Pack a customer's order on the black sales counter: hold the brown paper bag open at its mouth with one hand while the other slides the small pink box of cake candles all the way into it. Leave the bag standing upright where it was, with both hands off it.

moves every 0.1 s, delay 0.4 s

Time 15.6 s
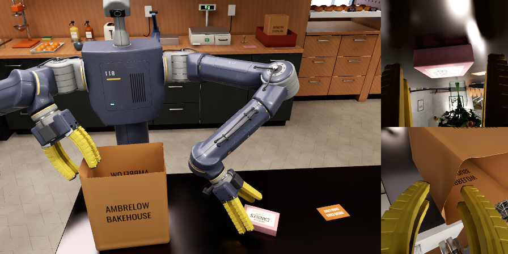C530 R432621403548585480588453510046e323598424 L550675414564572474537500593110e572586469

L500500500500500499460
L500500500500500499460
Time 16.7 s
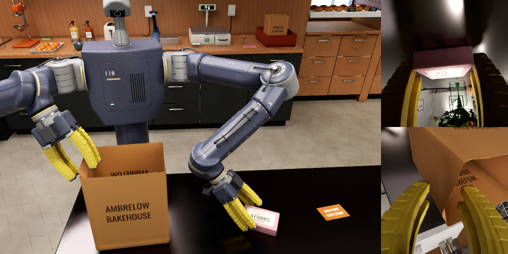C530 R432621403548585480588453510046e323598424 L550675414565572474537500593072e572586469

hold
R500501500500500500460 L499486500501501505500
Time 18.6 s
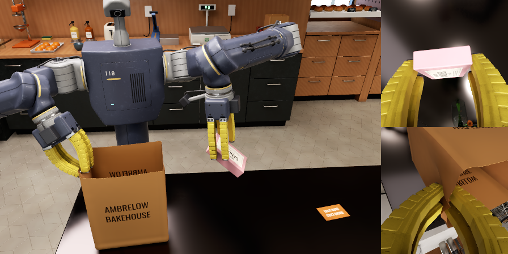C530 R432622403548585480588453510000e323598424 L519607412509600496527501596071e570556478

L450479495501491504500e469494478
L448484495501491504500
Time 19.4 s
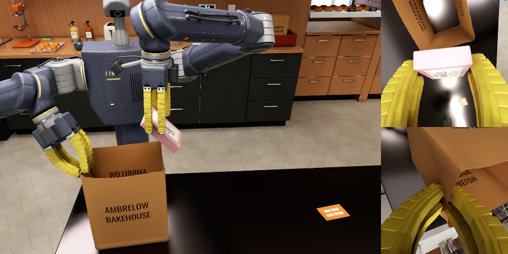C530 R433622403548585480588453510000e323598424 L476589409497600500501500600071e544549462

L491504500
L498501500500499500500
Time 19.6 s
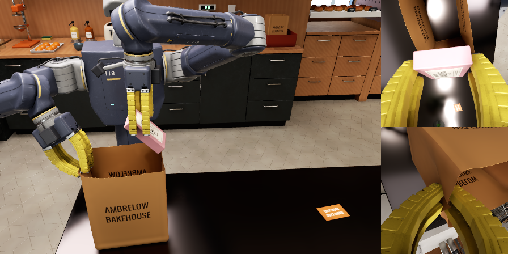C530 R433622403548585480588453510000e323598424 L468591408496600500494500600071e538550458

hold
hold
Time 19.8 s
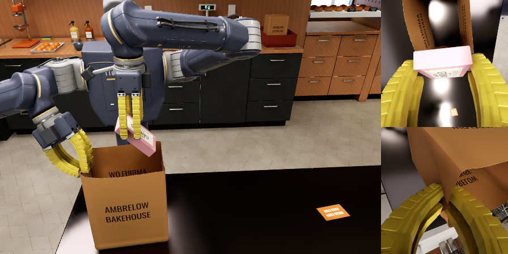C530 R433622403548585480588453510000e323598424 L465592408495600499491500600071e537551457

hold
hold
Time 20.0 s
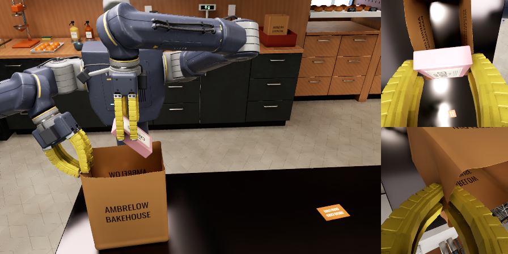C530 R432622403548585480588453510000e323598424 L463593408495600499489501599071e536551456

L500511499500499500500
L500522498500497501500
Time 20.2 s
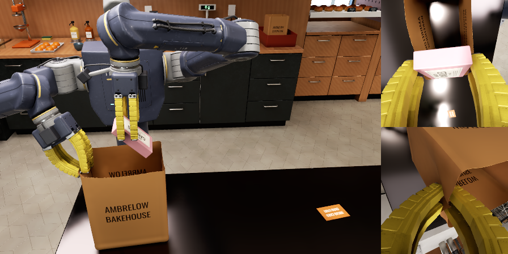C530 R432622403548585480588453510000e323598424 L463593408495600499489500599071e536552456

L501533497500497501500
L501539498500497500500
L500543499e507532490
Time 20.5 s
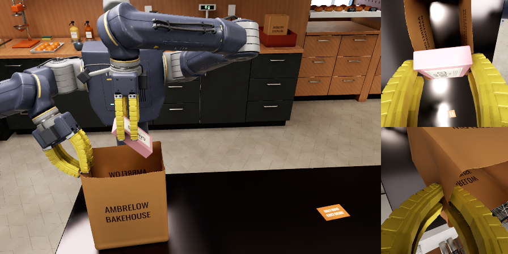C530 R432622403548585480588453510000e323598424 L463594408495600499488501599071e536553456

L500544499
L500545499
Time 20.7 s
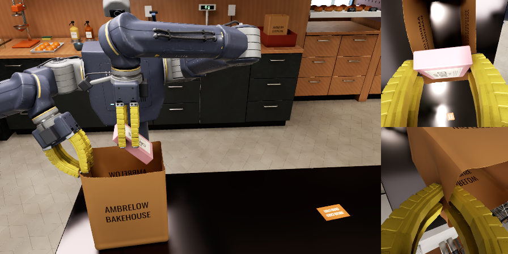C530 R433622403548585480588453510000e323598424 L464601407494600499486500599071e538557454

L500545500
L500545500
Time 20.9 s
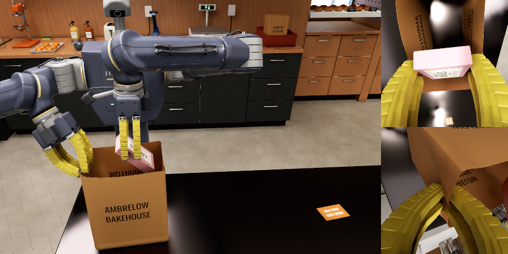C530 R432622403548585480588453510000e323598424 L463611407495600499484500599071e539564452

L500545500
L500545500
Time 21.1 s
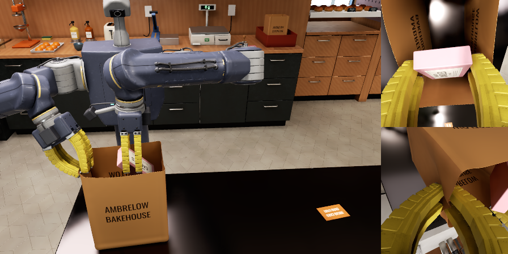C530 R433622403548585480588453510000e323598424 L464621406495600499484500599071e540571450

L500544501
L500540500
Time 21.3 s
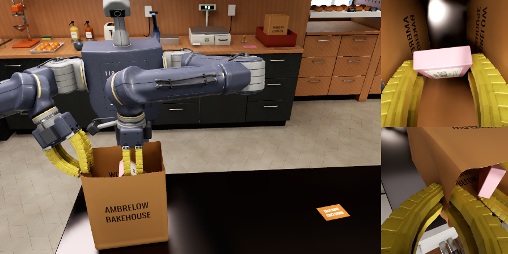C530 R433622403548585480588453510000e323598424 L464630406495600499484500599071e541577449

L500537500
L500531500e501525499
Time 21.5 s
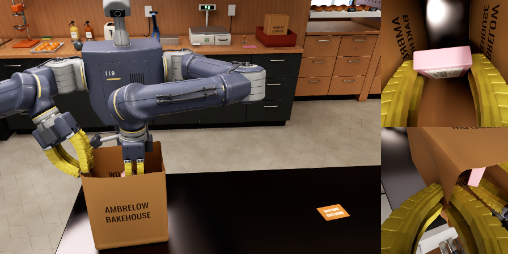C530 R433622403548585480588453510000e323598424 L463640406495600499484500599071e542583448

L500525500e501521499
L500518500
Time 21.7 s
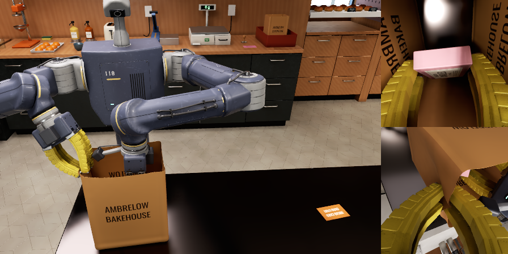C530 R433622403548585480588453510000e323598424 L464649406495600499484500599071e542589448

L500513501
L499506500
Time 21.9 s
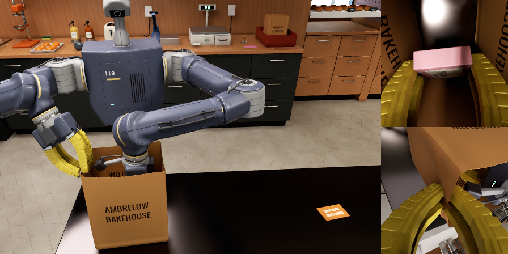C530 R432622403548585480588453510000e323598424 L464656406495600499484500599071e543594447

L500502500
hold
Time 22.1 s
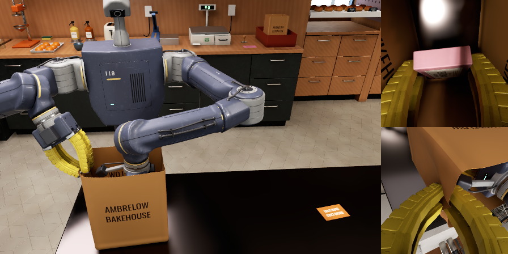C530 R433622403548585480588453510000e323598424 L464661406495600499484500599071e543598447

hold
L500500500500500500512
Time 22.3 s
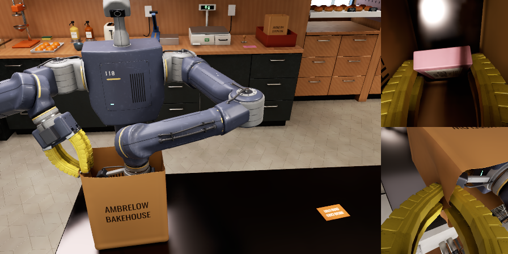C530 R433622403548585480588453510000e323598424 L463662407495600499484500599071e543599447

hold
hold
hold
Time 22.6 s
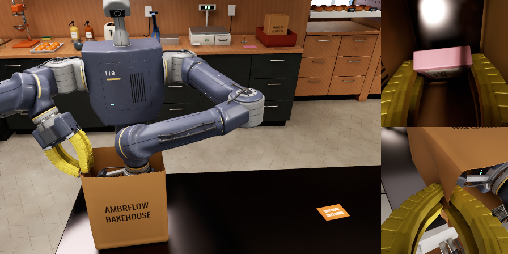C530 R433622403548585480588453510000e323598424 L464662406495600499484500599071e543599447

hold
hold
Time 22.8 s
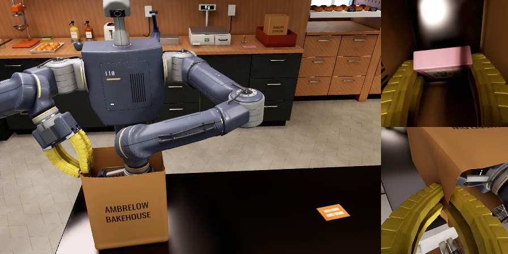C530 R433622403548585480588453510000e323598424 L464663406495600499484500599072e543599447

hold
hold
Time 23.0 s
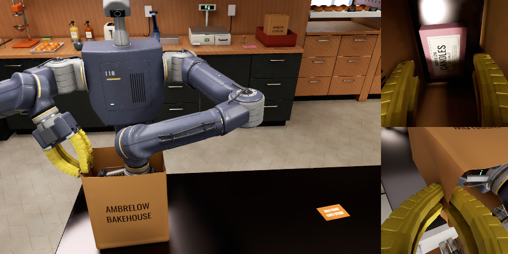C530 R433622403548585480588453510000e323598424 L464662406495600499484500599084e543599447

hold
L500486500501500500480
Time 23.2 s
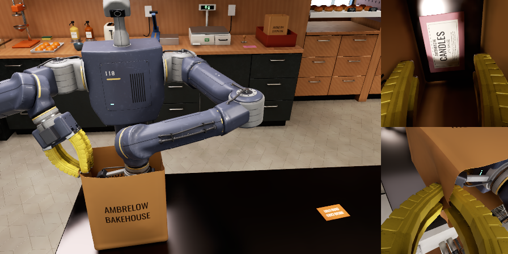C530 R433622403548585480588453510000e323598424 L464662406495600499484500599084e543599447

L500470500
L500456500
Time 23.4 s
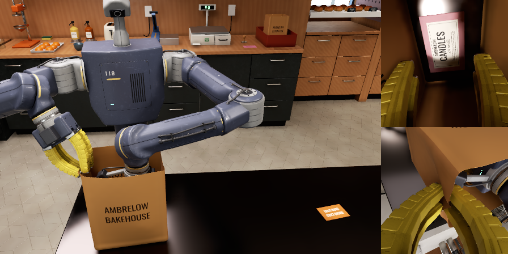C530 R433622403548585480588453510000e323598424 L464662406495600499484500599084e543599447

L500450500
L500447500
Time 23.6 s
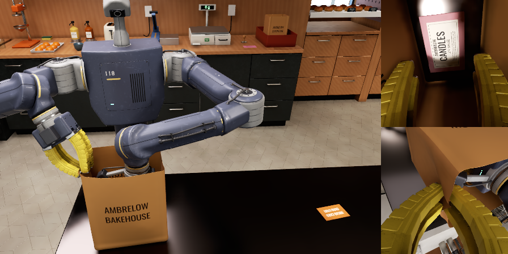C530 R433622403548585480588453510000e323598424 L464662407495600499484500599084e543599447

L500446500
L500446500
